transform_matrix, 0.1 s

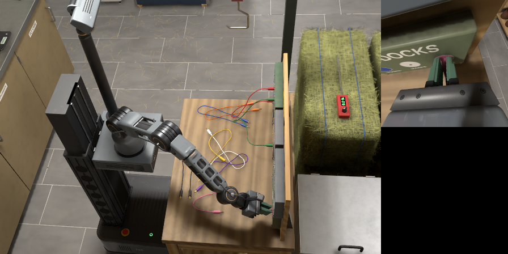R 715 -296 101, 84 1 -54, 2 -100 0, 12. Base. Camera 698 -1162 1812, -17 59 -79, 98 14 -10
matrix: 0.536 0.016 0.844 0.715 0.008 -1.000 0.013 -0.296 0.844 0.000 -0.536 0.101; gripper: 0.012
base: 0.000 0.000 0.000

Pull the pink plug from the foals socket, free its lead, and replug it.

matrix: 0.535 0.017 0.845 0.714 0.008 -1.000 0.016 -0.296 0.845 -0.002 -0.535 0.102; gripper: 0.032
